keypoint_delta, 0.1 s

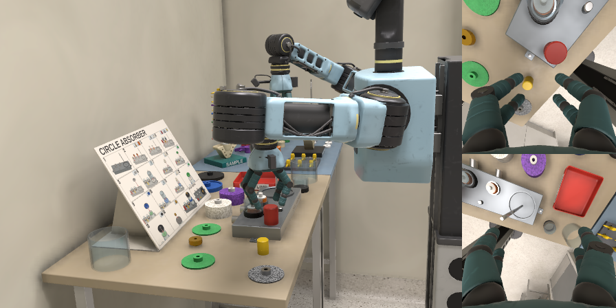R 145 244 1489, -1 100 0, -6 0 100, 112, tips 19 -66 131, 19 66 131, -19 66 131, -19 -66 131. L 68 388 1121, 0 100 1, 95 0 30, 45, tips 19 31 131, 19 -31 131, -19 -31 131, -19 31 131. Base. Camera 506, -1 23 97, 100 5 0

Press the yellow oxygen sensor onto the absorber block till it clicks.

R500500499499500501499499501t500500500i500500500m500500500r500500500 L492527450503501499494500498t500500500i500500500m500500500r500500500 B500500500
